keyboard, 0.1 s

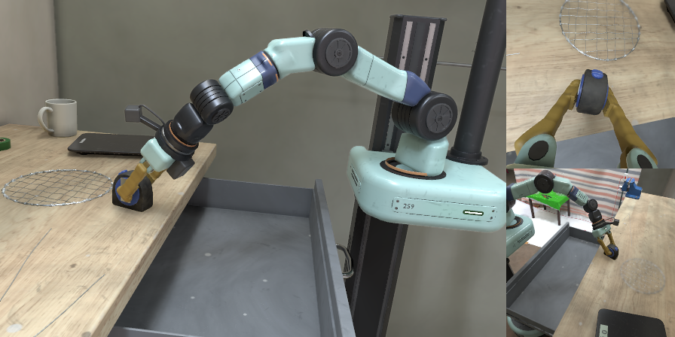R -187 282 724, -59 77 26, 40 0 92, 32. Camera 473, 2 30 95, 100 -8 0

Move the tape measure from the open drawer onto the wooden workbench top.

> z38
